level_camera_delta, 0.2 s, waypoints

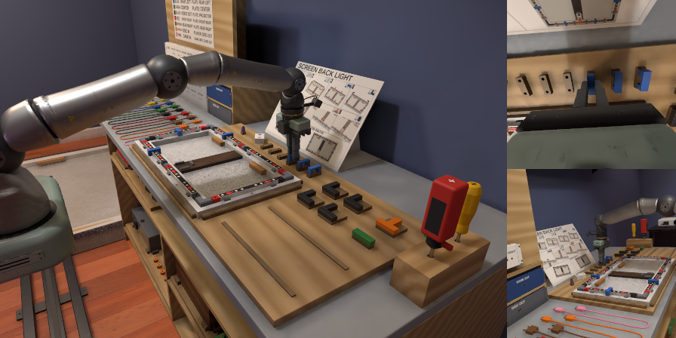R 124 447 1035, 7 100 4, 53 0 -85, 13. Camera 502, 0 44 90, 100 0 0

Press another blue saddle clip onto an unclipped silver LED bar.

R498485499500500500487
